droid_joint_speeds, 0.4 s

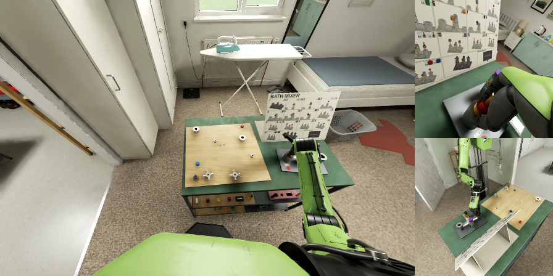R joints 15 28 86 -75 59, 551 -417 87, 11 7 -99, 54 -84 0, 18, tips 14 24 124, 15 70 125, 7 44 70, -10 42 62. Torso joints 786. Base. Camera 124 6 734, 60 5 -80, 9 -100 0

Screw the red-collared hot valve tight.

[0.00, 0.00, 0.00, 0.00, 0.00, 0.93, -0.039, 0.024, 0.000, 0.040, -0.022, 0.000, 0.000, 0.000, 0.000, 0.000, 0.000, 0.000, 0.000, 0.000, 0.000, 0.000]
